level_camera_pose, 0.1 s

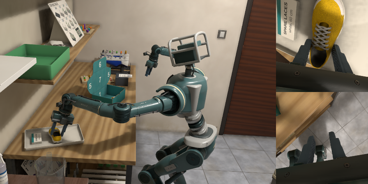R 123 654 1969, -22 97 12, 48 0 88, 30. L -384 790 1257, -31 94 -13, 87 33 37, 45. Base. Camera 1630, 3 38 92, 100 -7 0
R531663742478597512548500588030 L404697564469594487587533537045 B500500500

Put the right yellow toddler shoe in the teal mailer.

L406687567469594487587534536030
